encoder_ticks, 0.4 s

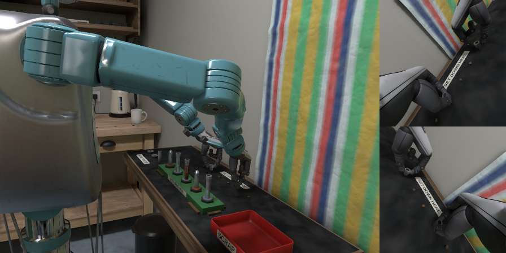R joints 86 21 -115 76 51 -36 63, 582 -82 48, 0 0 -100, 94 35 0, 4, tips 16 33 124, 16 59 126, 7 45 63. L joints 85 24 -113 78 49 -37 62, 580 97 45, 0 0 -100, -94 35 0, 3, tips 16 -34 124, 16 -61 125, 7 -45 63. Torso joints 381. Base. Camera 37 -815 422, 43 88 -21, 90 -43 4
3031,2282,737,2913,2634,1634,2764,4,16,33,124,16,59,126,7,45,63,3010,2317,765,2933,2609,1629,2748,3,16,-34,124,16,-61,125,7,-45,63,381,0,0,2048

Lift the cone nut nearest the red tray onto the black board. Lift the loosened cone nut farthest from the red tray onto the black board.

3026,2278,738,2906,2630,1633,2767,1,16,43,121,18,48,122,7,45,63,3009,2317,765,2928,2611,1633,2745,0,16,-43,121,17,-53,122,7,-45,62,381,0,0,2048
